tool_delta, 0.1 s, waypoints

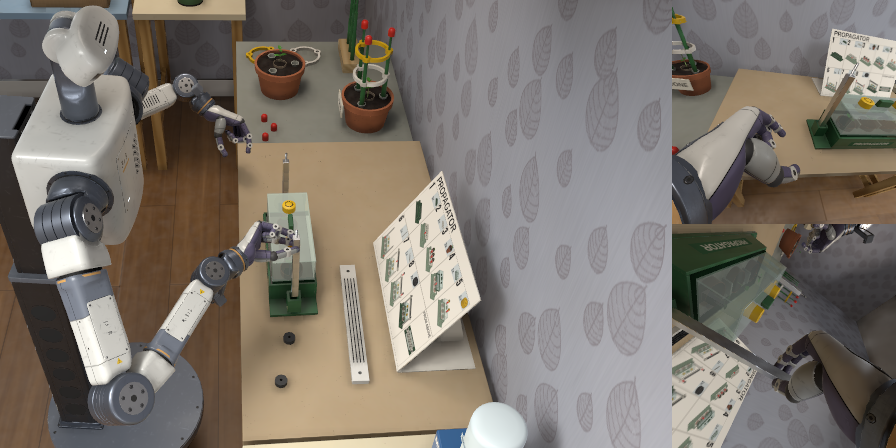R -17 1275 1198, 98 10 18, -18 -1 98, 11, tips 15 30 125, 23 56 126, 6 56 125, -10 43 56, -22 42 51. L -189 1374 1639, 23 71 -67, -95 0 -32, 33, tips 15 -14 124, 15 -80 125, 6 -44 75, -10 -40 66, -21 -39 60. Camera 2295, 5 71 70, 100 -7 0

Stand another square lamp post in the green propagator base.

R503501501502499500489t503521493i498487495m500491496r501499501l501500500 L500500499500501500501t500500500i500500500m500500500r500500500l499500499
